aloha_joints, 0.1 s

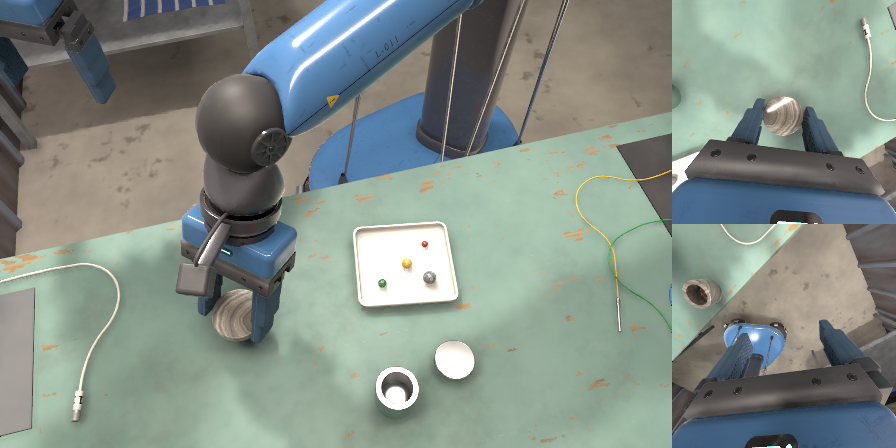R joints 1 29 82 0 -111 163, 598 -224 165, 1 0 -100, 28 -96 0, 94. L joints -19 36 46 -10 -61 -154, 686 44 46, 38 3 -92, 7 -100 0, 53. Torso joints 796. Camera 804 256 596, -41 -28 -87, -52 85 -3
[-0.328, 0.623, 0.801, -0.169, -1.067, -2.690, 0.57, 0.017, 0.501, 1.438, 0.001, -1.933, 2.838, 1.00, 0.796]

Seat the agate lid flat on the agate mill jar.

[-0.352, 0.544, 1.038, -0.154, -1.222, -2.729, 0.46, 0.017, 0.499, 1.441, 0.001, -1.934, 2.838, 1.00, 0.796]
